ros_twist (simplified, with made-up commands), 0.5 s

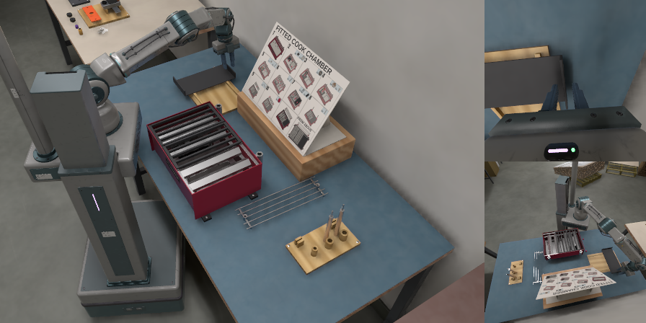R 532 -480 56, -15 -9 -98, 44 -90 2, 27. Base. Camera -1153 -424 1252, 67 -5 -74, -7 -100 0

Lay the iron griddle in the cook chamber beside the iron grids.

twist: {linear: {x: 0.000, y: 0.001, z: -0.004}, angular: {x: 0.00, y: 0.00, z: 0.00}}
gripper: {position: 0.000}
cmd_vel: {linear: {x: 0.000, y: 0.000}, angular: {z: 0.000}}
